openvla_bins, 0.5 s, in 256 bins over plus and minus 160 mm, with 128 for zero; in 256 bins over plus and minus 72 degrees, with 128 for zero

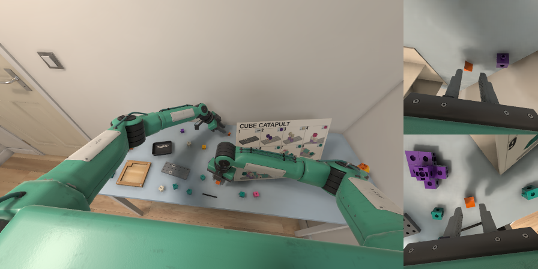R 79 213 684, -3 68 73, 87 38 -31, 32. L 133 -33 886, 70 44 56, -3 -77 64, 32. Base. Head 6 50. Camera 1488, 0 -64 -77

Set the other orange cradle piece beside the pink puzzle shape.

127 128 128 128 128 128 75 127 128 127 128 128 128 74 128 128 128 128 128
